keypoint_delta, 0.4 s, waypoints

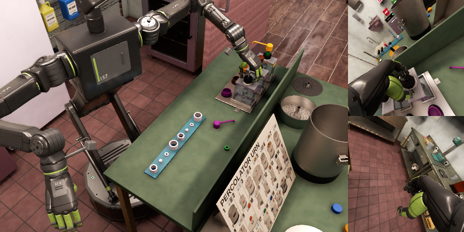R -280 801 386, 0 100 -1, 30 -1 -95, 50, tips 15 14 124, 21 79 125, 4 80 125, -12 80 122, -27 82 109. L 340 909 1102, 0 100 0, -86 0 52, 45, tips 15 -16 125, 24 -76 126, 6 -77 125, -10 -40 66, -22 -39 60. Base. Camera 1066, -1 73 69, 100 1 0

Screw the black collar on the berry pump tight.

R501500500498501504501501495t500501500i500499500m500500500r500501500l500500500 L501500500487500455513500543t500500500i500500500m500500500r500500499l500500499 B500500500
